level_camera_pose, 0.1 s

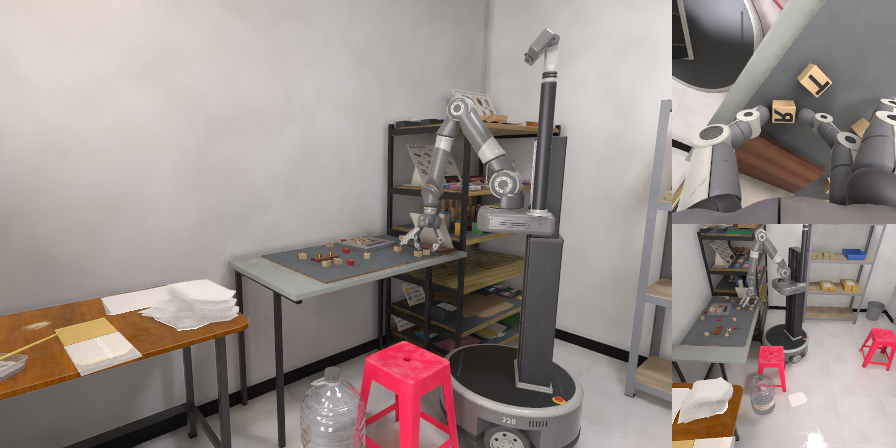R 446 449 1934, -6 100 2, -97 -6 25, 40, tips 0 -33 176, 30 122 159, 0 30 179, -30 125 157. Base. Camera 491, 0 17 99, 100 1 0
R611612733494600502403494525040t500500500i500500500m500500500r500500500 B500500500

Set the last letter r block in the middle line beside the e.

R611612733494600502403494525038t500502500i500503497m500498500
